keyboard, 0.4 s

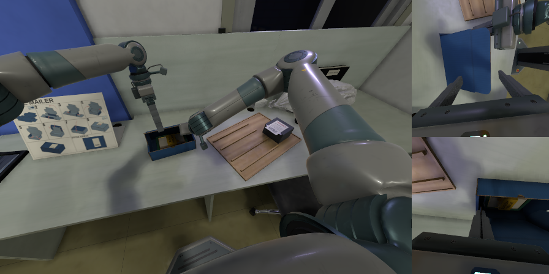R -82 499 527, -25 73 64, -95 -6 -30, 2. L -209 388 459, 12 98 -17, 44 -20 -87, 108. Base. Head -20 46. Camera 612, 0 72 69, 100 0 0

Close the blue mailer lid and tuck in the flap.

R> x2 L> d8 f39 s5 k6 e2 l2
